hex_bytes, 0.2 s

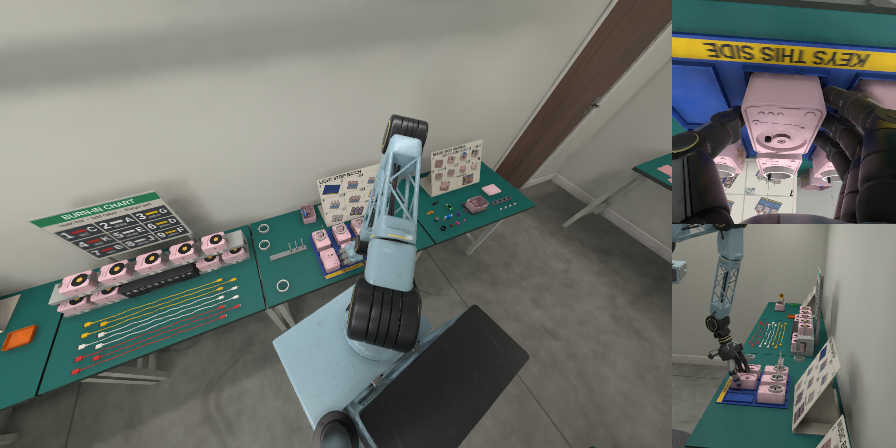R 90 1086 609, -14 92 35, -92 1 -38, 81, tips 0 -54 176, 30 50 178, 0 50 178, -30 50 178. Camera 1935, 0 80 60, 100 0 0

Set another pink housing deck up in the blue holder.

7F27FE7E18008008006E28007D680080082D80080082D80180082D801
